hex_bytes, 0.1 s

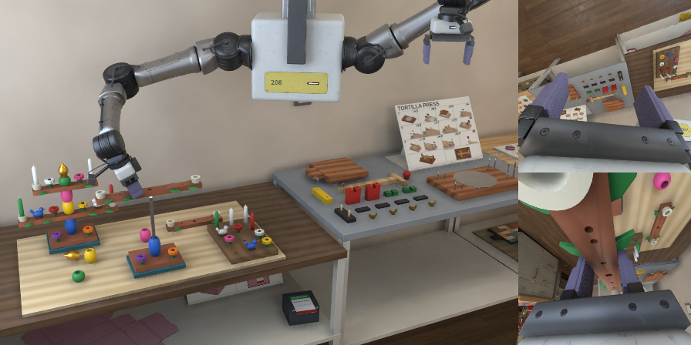R -383 745 1643, 35 92 15, -38 0 92, 36. L 500 318 1548, 0 100 0, -99 0 11, 94. Base. Camera 1037, 0 39 92, 100 0 0

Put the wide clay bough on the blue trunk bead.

8317FC87D800800800BA4800800800800800800000800800800
